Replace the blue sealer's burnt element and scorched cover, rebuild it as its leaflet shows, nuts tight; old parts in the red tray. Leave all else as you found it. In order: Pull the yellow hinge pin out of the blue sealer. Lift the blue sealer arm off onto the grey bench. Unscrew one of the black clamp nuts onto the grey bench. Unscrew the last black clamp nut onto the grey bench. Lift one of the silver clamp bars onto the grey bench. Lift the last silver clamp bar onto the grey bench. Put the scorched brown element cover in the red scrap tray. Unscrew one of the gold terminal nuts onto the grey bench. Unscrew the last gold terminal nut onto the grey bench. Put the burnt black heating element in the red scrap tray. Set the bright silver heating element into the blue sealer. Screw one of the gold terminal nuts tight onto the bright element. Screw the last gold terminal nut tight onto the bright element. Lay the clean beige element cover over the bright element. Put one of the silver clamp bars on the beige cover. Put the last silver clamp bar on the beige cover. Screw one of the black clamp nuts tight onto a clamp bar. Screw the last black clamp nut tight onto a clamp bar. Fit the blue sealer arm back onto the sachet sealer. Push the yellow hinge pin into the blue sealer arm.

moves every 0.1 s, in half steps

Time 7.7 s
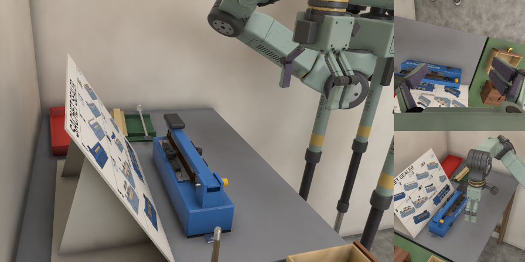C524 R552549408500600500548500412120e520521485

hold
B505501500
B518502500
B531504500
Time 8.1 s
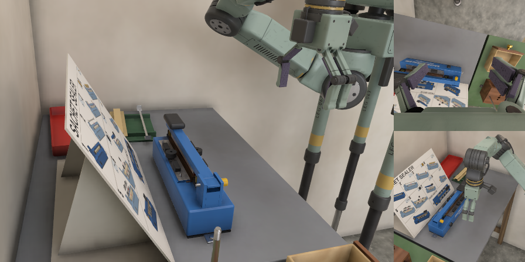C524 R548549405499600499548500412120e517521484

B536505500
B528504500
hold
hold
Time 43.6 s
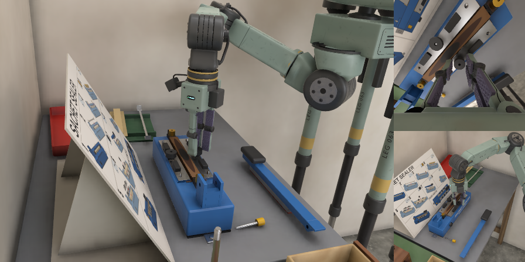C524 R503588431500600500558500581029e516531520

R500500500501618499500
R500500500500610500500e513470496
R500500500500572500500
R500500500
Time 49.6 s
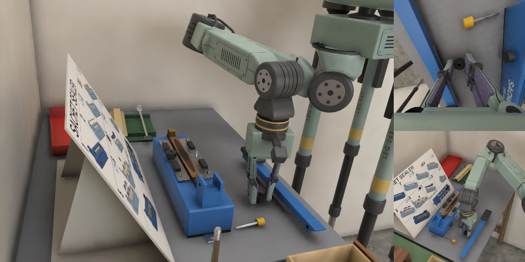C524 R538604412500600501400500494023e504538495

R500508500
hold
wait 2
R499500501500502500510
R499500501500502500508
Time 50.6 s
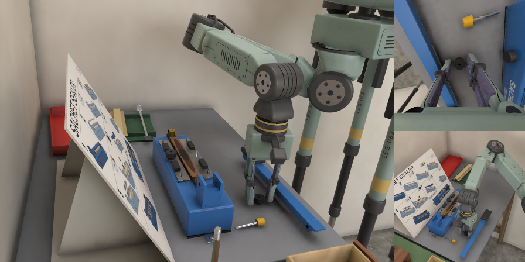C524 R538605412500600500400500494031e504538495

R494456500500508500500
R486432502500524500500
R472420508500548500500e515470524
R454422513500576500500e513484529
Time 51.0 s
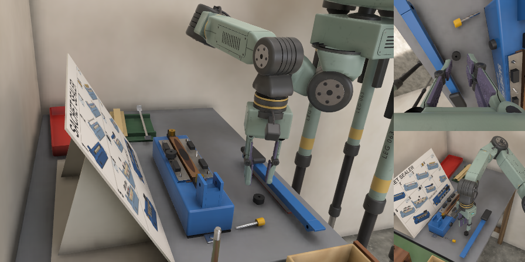C524 R535592413500600500401500513031e507532499

R443440516500596500500e519478534
R437464518500608500500e513492531
R432484521501614501500e513494531
R430496520501614499500e509502527
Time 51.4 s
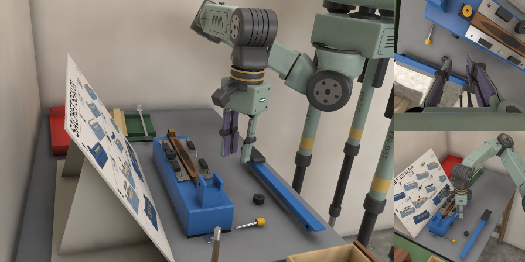C524 R524583416500600500430500571031e510530506

R432500518500614500500e508502523
R433500520501614501500e512490522
R432500521501618501500e508500520
R433500520501616501500e508498517
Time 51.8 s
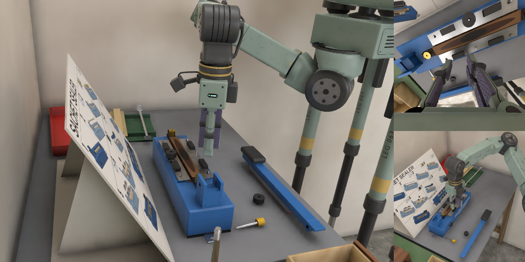C524 R507582421500600500518500598031e512530511

R433502517501612501500e505498511
R433500520501612501500e503504509
R442500517501598501500e503500506
R453500514501580501500
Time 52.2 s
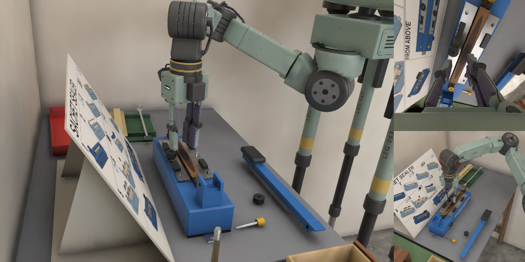C524 R495583424501600500578499562031e512530513

R469500508500554503500
R484500504499528501500
R494510503500510500500
R499526501500504500500
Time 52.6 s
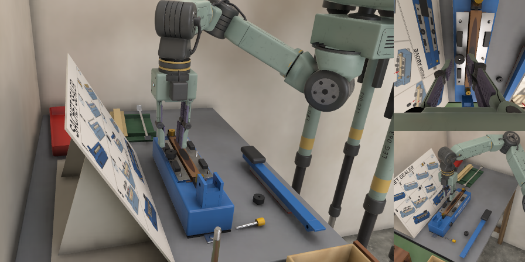C524 R489583426500600500595500531031e513528513

R501530499
R501522499
R500510500
R500504500
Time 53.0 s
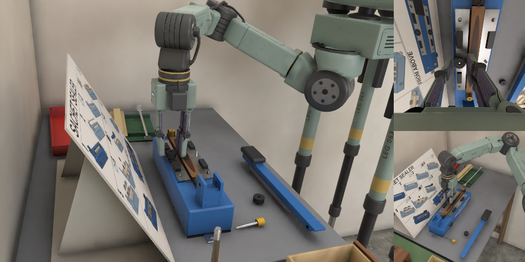C524 R489588426500600500595500531031e513530513

hold
hold
hold
hold
R500500500500450500484
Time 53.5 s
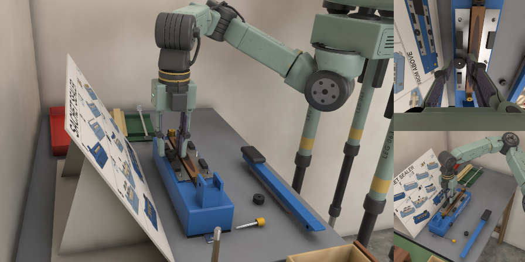C524 R489588426500600500594500534031e513530513

R500500500500400500500
R500500500500380500500
R500500500500378500500e484542498
R499500499500380500500
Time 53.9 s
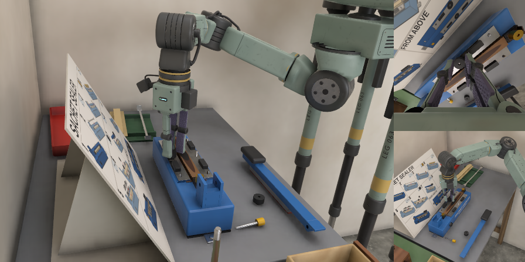C524 R489588426500600500534499594023e510537513

R499500499499378499500
R499500499499378499500e494520500
R499500499499378501490e500504503
R499500499497380500500
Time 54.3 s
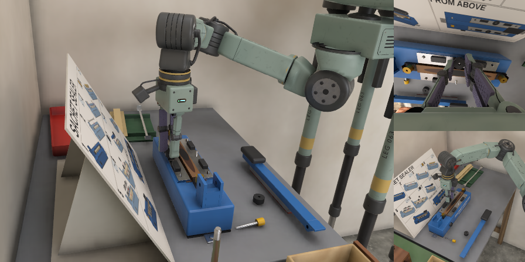C524 R489588426500600501448499585023e508541513

R499500499499380499500e500500500
R499500499499380499500e503494503
R499500499497380500500
R499500499499380499500e501496501
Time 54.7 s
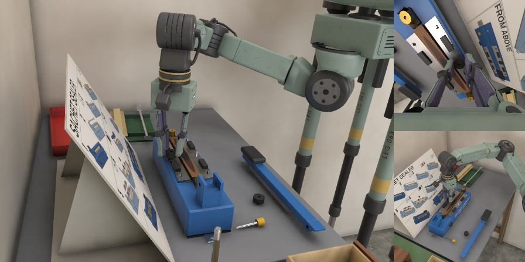C524 R489588426500600500401500512022e508543513

R499500499499380499500
R500500500499380499500e499508501
R500500500499380499500e503494503
R500500500500380500500
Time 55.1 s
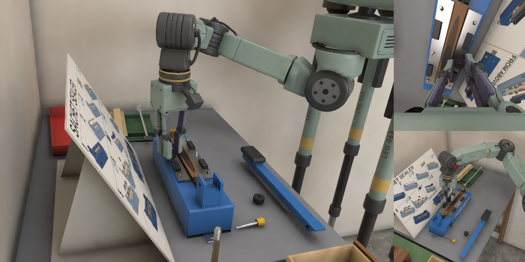C524 R489588426500600500428500431022e508542513

R500500500500380500500e501494499
R500500500500378500500e503492500
R500500500500376500500
R500500500500378500500e499502499
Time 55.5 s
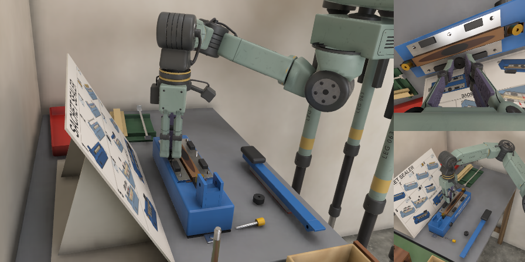C524 R489588426500600500508500400022e508543513

R500500500501382499500e500494497
R500500500501378499500
R499500501500384500500
R499500501500426500500
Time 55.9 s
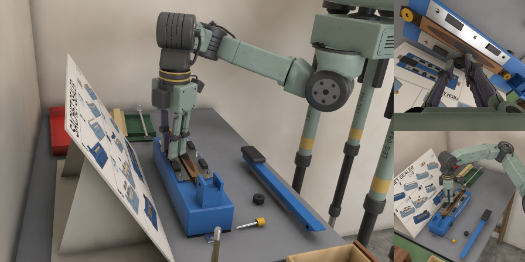C524 R489588426500600500580500440022e508545513

R500500500500474500500
hold
hold
R499500501500548500510
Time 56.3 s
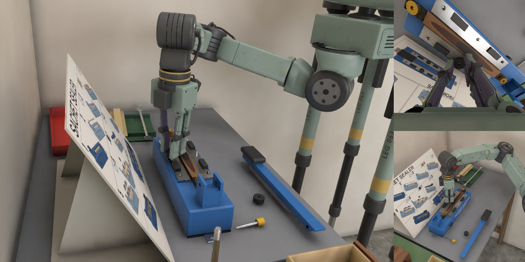C524 R489588426500600500580500440023e507546513

R499500501500596500506
R500500500500612500500
R500502500500612500500e511464503
R500500500500614500500
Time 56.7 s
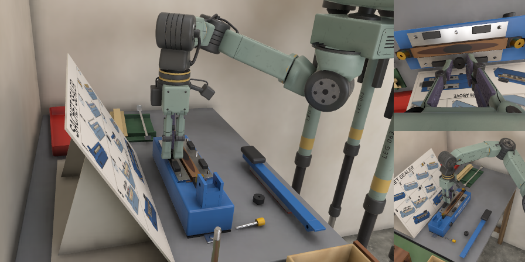C524 R489588426500600500510500401029e509540513

R500500500500614500500
R500500500500614500500
R500500500500614500500
R500498500500614500500e506484500
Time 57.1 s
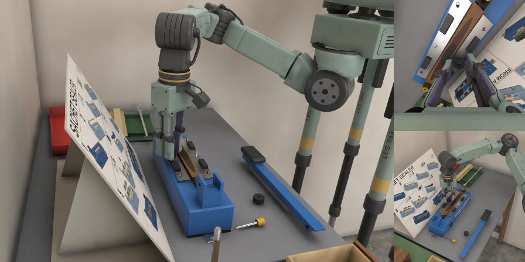C524 R489588426500600500432500427029e512532513

R500500500500614500500e503494500
R500500500500614500500e501500501
R500500500500616500500e500500500
R500500500500614500500e501496501
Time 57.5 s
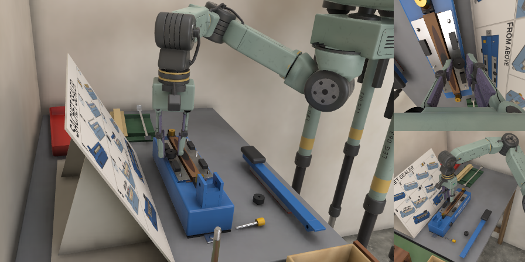C524 R489588426500600500400500503029e512531513

R500502500500614500500e499504501
R500500500501612501500e500502500
R500500500501616501500e496512501
R500500500500616500500
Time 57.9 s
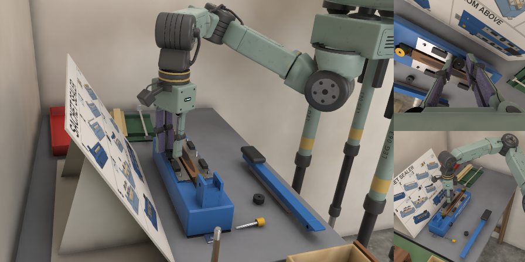C524 R489588426500600500429500570029e512532513

R500500500500612500500e501496501
R500500500500616500500e501496499
R500500497500616500500e497508500
R500500500501616501500e499504499
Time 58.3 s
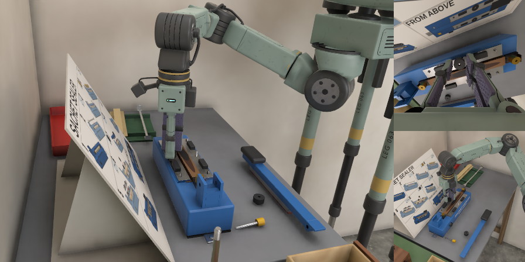C524 R489588426500600500514500599029e512532513

R500500500501616501500e500498500
R500500500500616500500e499504501
R500500500500614500500
R499500501500614500500
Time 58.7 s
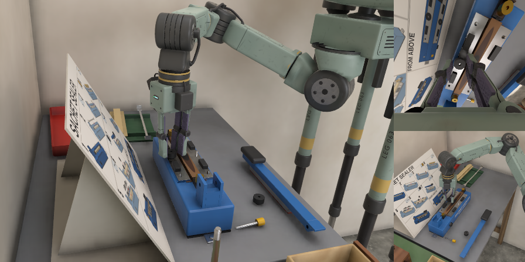C524 R489588426500600500584500555029e512531513

R500498500500608500500e514466498
R500500500500568500500
R500502500500526500500
R500500500
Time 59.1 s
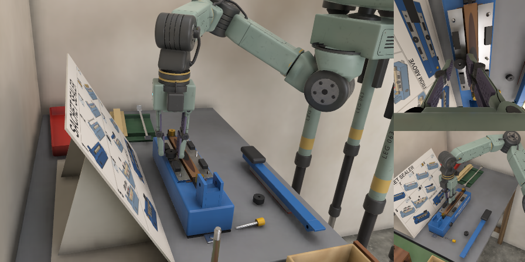C524 R489588426500600500599500516029e514526513

hold
R500500500500492500490
R500500500500450500500
R500500500500406500500
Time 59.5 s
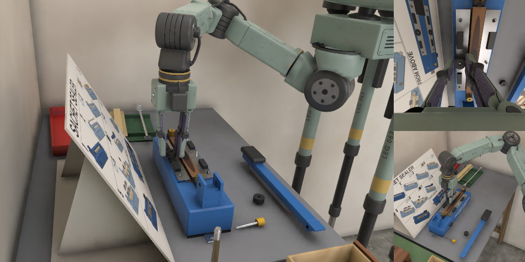C524 R489588426500600500592500540023e514528513

R500500500500386500500
R500500500500382500500
R500500500500382500500
R500500500500382500494e484542498
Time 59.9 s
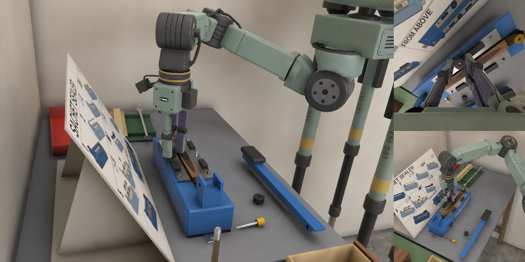C524 R489588426500600500539500592023e511535514

R499500501500380500500
R499500501500380500500
R499500501500380500500e494518497
R499500501500382500500e500500500
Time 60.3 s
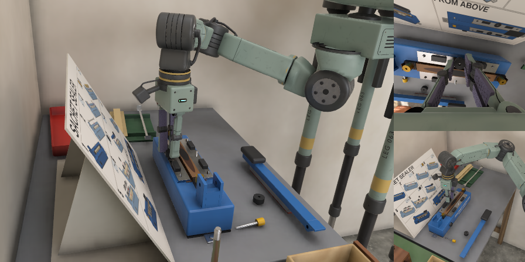C524 R489588426500600500454500589022e508542513

R499500501500380500500
R499500501500380500500e503492503
R499500501500380500500
R499500501500380500500e499508501
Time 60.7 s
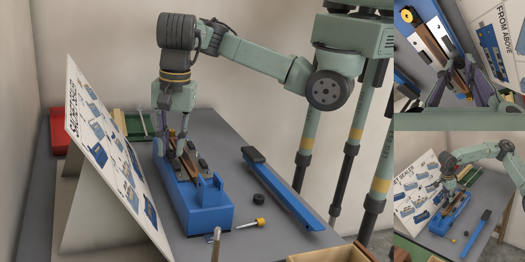C524 R489588426500600500401500510022e508542513

R497500500499382499500e503492500
R497500500499380499500
R497500500500380500500e500498500
R497500500500380500500e501492499
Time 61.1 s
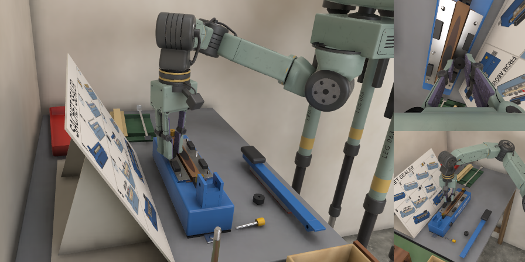C524 R489588426500600500429500429022e508542513

R497500500500380500500
R497500500500380500500e500500500
R497500500500382500500e503492503
R497500500497382500500
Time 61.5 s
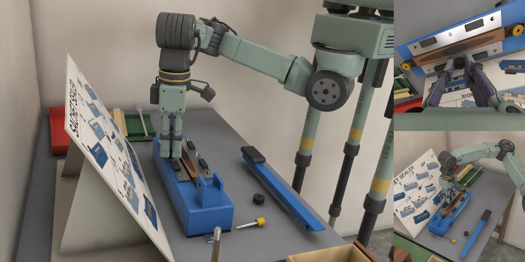C524 R489588426500600501510501400022e508542513

R499500499499382499500e503494503
R499500499500382500500
R499500499499380501500e497510500
R500500500499390499500
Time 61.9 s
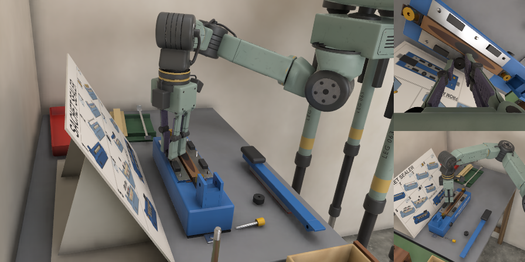C524 R489588426500600500583500444022e508543513

R500500500500432500500
R500500500500474500500
hold
hold
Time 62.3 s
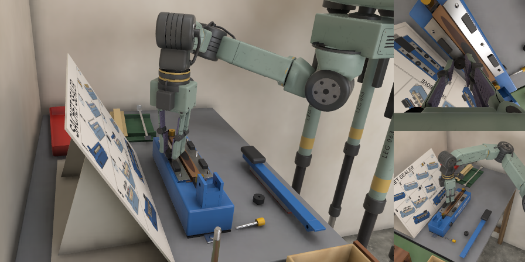C524 R489588426500600500593500462022e507545513

R500500500500550500510
R500500500500598500507
R500500500500618500500
R500500500500620500500
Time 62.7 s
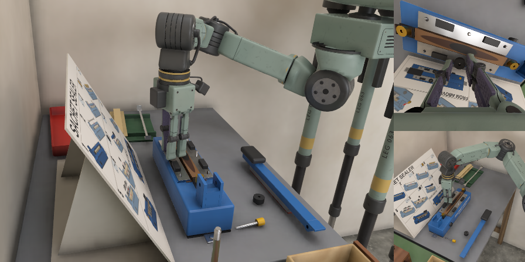C524 R489588426500600500548500412030e509541513

R500500500500618500500
R499500501500618500500
R500500500500618500500
R500500500500618500500
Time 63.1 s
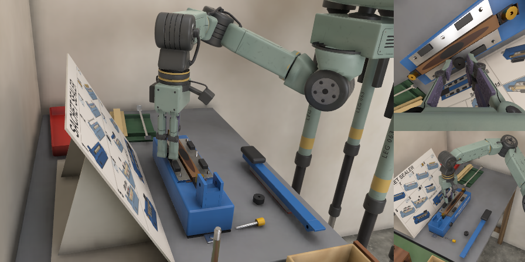C524 R489588426500600500474500403030e511534514

R500498500500620500500e508482503
R500500500500618500500e506490503
R500500500500620500500e499506501
R500500500500620500500e500500500
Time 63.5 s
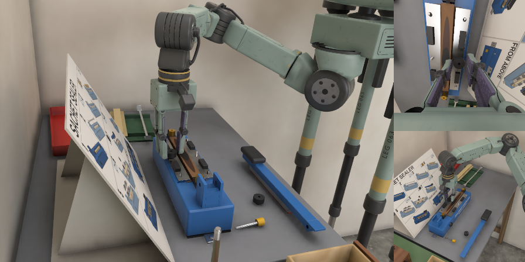C524 R489588426500600500405500469030e512532514

R500500500500622500500e499502499
R500500500501620501500e500500500
R501500499500620500500e500498497
R500500500500620500500e500500500
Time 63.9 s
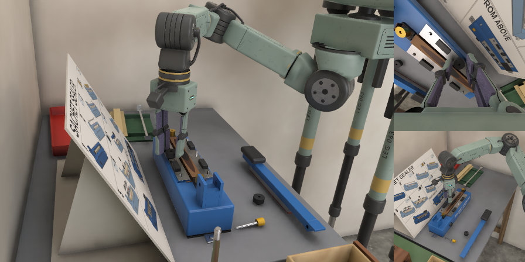C524 R489588426500600500416500554030e512531514

R500500500500620500500e499504501
R500500500500620500500e499506501
R500500500500622500500e503494500
R500500500500622500500e500498497
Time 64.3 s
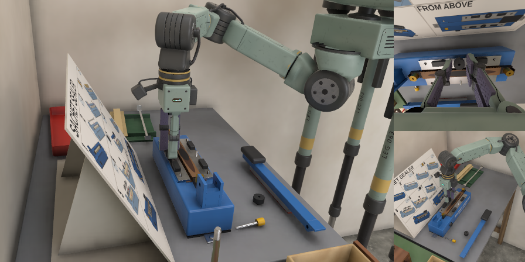C524 R489588426500600500488500599030e512532514

R500500500501620499500e502492496
R500502500501618499500e497504497
R500500500500618500500e500500500
R500500500500620500500e497508500
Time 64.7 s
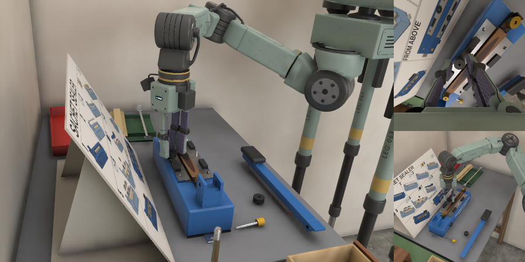C524 R489588426500600500561500579030e512531514

R500500500501618501500e499500499
R500500500501612501500
R500500500500570500500
R500500500500526500500
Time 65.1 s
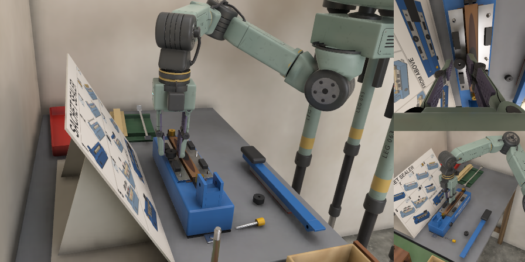C524 R489588426500600500599500517030e513529513

R500500500500504500500
R500500500
R500500500500492500489
R500500500500450500500
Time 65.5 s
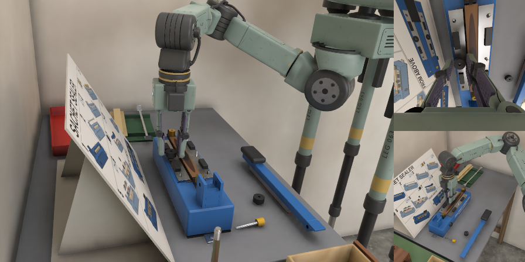C524 R489588426500600500597500523026e513529513

R500500500500406500500
R500500500500386500500
R500500500500384500500e486542500
R500500500499382499494
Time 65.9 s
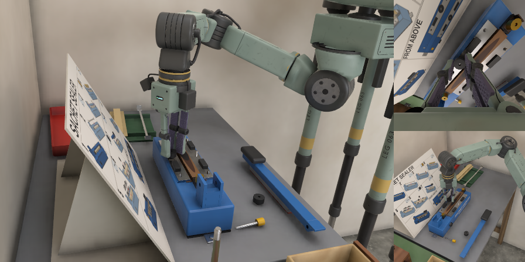C524 R489588426500600500549500587023e510536513

R500500500499378499500
R500500500500382500500
R500500500500382500500e496514501
R499500501500380500500e500502503
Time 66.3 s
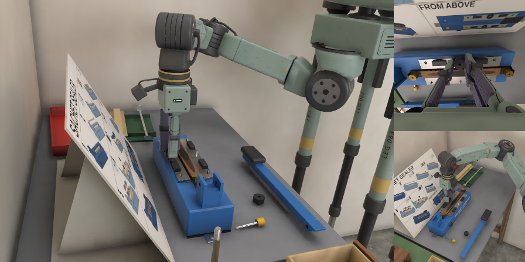C524 R489588426500600500464500593023e508542513

R499500501500380500500
R499500501499380499500e503494503
R499500501499380499500
R499500501499380501500e500506503
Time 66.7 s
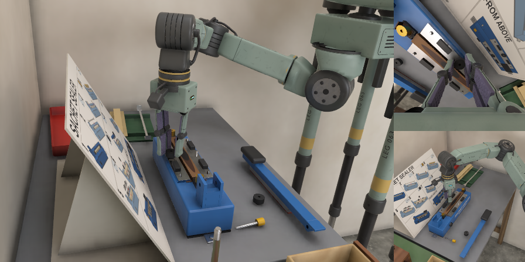C524 R489588426500600500405500531023e508542513

R499500501499380501500e503494503
R499500501500382500500
R499500501500382500500e501496501
R497500500500380500500e503490500
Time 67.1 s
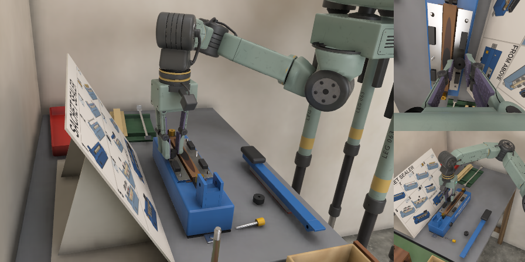C524 R489588426500600500416500446022e508542513

R497500500500382500500
R497500500499382499500e500500500
R497500500499382499500e501496501
R497500500499382501500
